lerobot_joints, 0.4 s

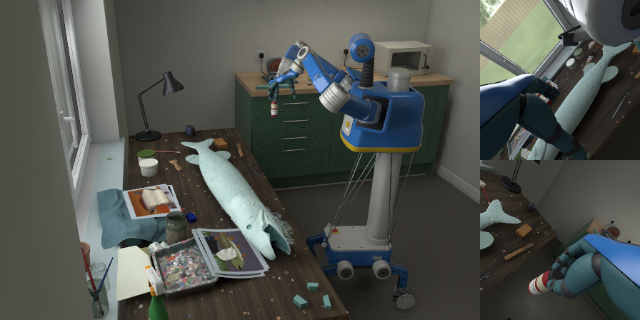R joints 117 49 -86 103 99 -115 141, 501 -106 383, 0 0 -100, 34 -94 0, 17, tips 15 30 124, 22 62 125, 4 62 125. L joints 102 68 -55 118 89 -98 72, 482 110 458, 0 0 -100, -100 0 0, 96, tips 15 12 123, 21 -106 124, 4 -106 125. Torso joints 570. Base. Camera 724 2185 1072, -2 -91 -41, -100 2 0
{"right_j1.pos": 117.5, "right_j2.pos": 48.9, "right_j3.pos": -86.1, "right_j4.pos": 103.0, "right_j5.pos": 99.4, "right_j6.pos": -115.4, "right_j7.pos": 141.3, "right_grip.pos": 17, "right_thumb_x.pos": 15.3, "right_thumb_y.pos": 30.1, "right_thumb_z.pos": 124.3, "right_index_x.pos": 21.8, "right_index_y.pos": 62.1, "right_index_z.pos": 125.3, "right_middle_x.pos": 4.0, "right_middle_y.pos": 61.6, "right_middle_z.pos": 124.6, "left_j1.pos": 102.1, "left_j2.pos": 68.2, "left_j3.pos": -54.5, "left_j4.pos": 117.8, "left_j5.pos": 88.6, "left_j6.pos": -98.1, "left_j7.pos": 72.4, "left_grip.pos": 100, "left_thumb_x.pos": 15.2, "left_thumb_y.pos": 12.0, "left_thumb_z.pos": 123.1, "left_index_x.pos": 21.2, "left_index_y.pos": -105.6, "left_index_z.pos": 124.2, "left_middle_x.pos": 4.1, "left_middle_y.pos": -106.2, "left_middle_z.pos": 125.3, "t1.pos": 570.3, "forward.pos": 0.0, "left.pos": 0.0, "turn_left.pos": 0.0}

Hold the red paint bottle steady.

{"right_j1.pos": 117.6, "right_j2.pos": 48.7, "right_j3.pos": -86.0, "right_j4.pos": 102.9, "right_j5.pos": 99.5, "right_j6.pos": -115.5, "right_j7.pos": 141.4, "right_grip.pos": 2, "right_thumb_x.pos": 16.9, "right_thumb_y.pos": 45.6, "right_thumb_z.pos": 119.5, "right_index_x.pos": 20.2, "right_index_y.pos": 51.2, "right_index_z.pos": 121.4, "right_middle_x.pos": 4.3, "right_middle_y.pos": 55.8, "right_middle_z.pos": 122.1, "left_j1.pos": 102.0, "left_j2.pos": 68.5, "left_j3.pos": -54.4, "left_j4.pos": 117.9, "left_j5.pos": 88.7, "left_j6.pos": -98.0, "left_j7.pos": 72.4, "left_grip.pos": 100, "left_thumb_x.pos": 15.2, "left_thumb_y.pos": 12.0, "left_thumb_z.pos": 123.1, "left_index_x.pos": 21.2, "left_index_y.pos": -105.6, "left_index_z.pos": 124.2, "left_middle_x.pos": 4.1, "left_middle_y.pos": -106.2, "left_middle_z.pos": 125.3, "t1.pos": 570.3, "forward.pos": 66.1, "left.pos": 92.4, "turn_left.pos": 5.4}
